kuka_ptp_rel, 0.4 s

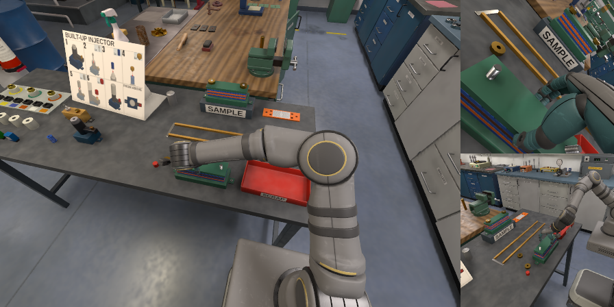R joints -8 47 68 102 -87 71 106, 375 367 77, 0 0 -100, 100 0 0, 52, tips 13 7 105, 17 72 105, 4 73 105. Torso joints 532. Base. Head 13 52. Camera 12 177 647, 60 14 -79, 23 -97 0

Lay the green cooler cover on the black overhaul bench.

PTP_REL {A1 0.19, A2 -0.43, A3 0.40, A4 -0.27, A5 0.57, A6 0.22, A7 -0.57}
GRIP(36.5)
SET_thumb({thumb_x 0.3, thumb_y 5.2, thumb_z -1.8})
SET_index({index_x 0.5, index_y -4.9, index_z -1.1})
SET_middle({middle_x 0.0, middle_y -5.5, middle_z -0.6})
